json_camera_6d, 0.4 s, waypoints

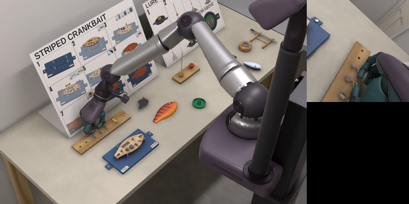R -222 109 1845, 0 69 72, -67 54 -51, 8, tips 17 31 107, 18 64 108, 6 43 74, -10 40 66, -21 39 60. Base. Camera 1408, 1 -70 -71
{"arm": {"position": [-0.222, 0.109, 1.845], "rotation": [0.742, 0.485, -0.462, -0.670, 0.539, -0.511], "gripper": 0.008, "thumb": [0.017, 0.031, 0.107], "index": [0.018, 0.064, 0.108], "middle": [0.006, 0.043, 0.074], "ring": [-0.010, 0.040, 0.066], "little": [-0.021, 0.039, 0.060]}, "base": [0.000, 0.000, 0.000]}

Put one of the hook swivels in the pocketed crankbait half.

{"arm": {"position": [-0.222, 0.111, 1.848], "rotation": [0.744, 0.482, -0.463, -0.668, 0.539, -0.513], "gripper": 0.007, "thumb": [0.017, 0.031, 0.106], "index": [0.018, 0.064, 0.108], "middle": [0.006, 0.043, 0.074], "ring": [-0.010, 0.040, 0.066], "little": [-0.021, 0.039, 0.060]}, "base": [0.000, 0.000, 0.000]}
